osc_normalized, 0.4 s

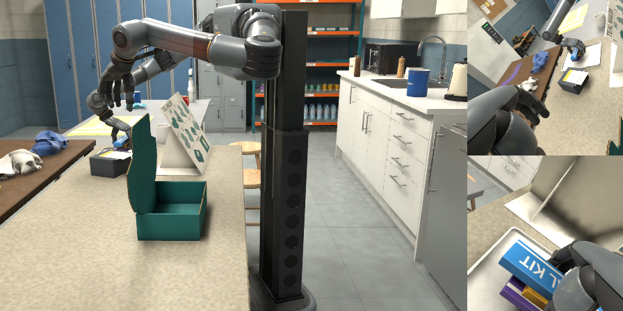R 470 -393 831, 0 0 -100, -92 38 0, 51, tips 17 13 124, 27 80 125, 6 81 124, -16 80 121. L 496 199 1112, -1 0 -100, -42 91 0, 69, tips 17 -4 123, 27 -89 124, 6 -89 124, -16 -90 121. Base. Camera 564 1477 1325, -29 -91 -29, -95 31 0

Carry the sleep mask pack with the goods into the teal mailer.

[0.071, 0.172, 0.398, 0.002, -0.001, -0.363, 0.25, 0.000, 0.000, 0.000, 0.000, 0.000, 0.000, 0.000, 0.000, 0.000, 0.000, 0.000, 0.000, 0.000, 0.000, 0.000, 0.000, 0.000, 0.000, -0.43, 0.000, 0.000, 0.000, 0.000, 0.000, 0.000, 0.000, 0.000, 0.000, 0.000, 0.000, 0.000, 0.000, 0.000, 0.000]
